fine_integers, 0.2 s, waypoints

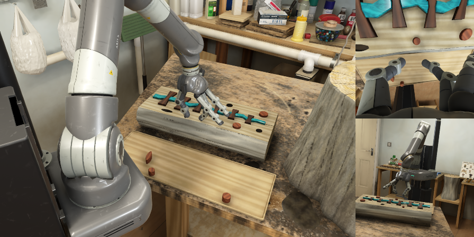R 517 264 161, 6 -10 -99, 46 -88 12, 41, tips 0 -36 177, 30 125 157, 0 29 178, -30 123 159. Base. Camera -34 -510 794, 43 70 -57, 85 -52 0
51713,26449,16061,29407,7145,545,4135,0,-3612,17733,3035,12466,15708,0,2853,17815,-3034,12255,15896,0,0,0

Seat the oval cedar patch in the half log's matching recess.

46405,27354,14061,29365,7280,477,3633,0,-3098,17661,3034,12441,15766,0,2802,17809,-3034,12506,15654,1,0,-7
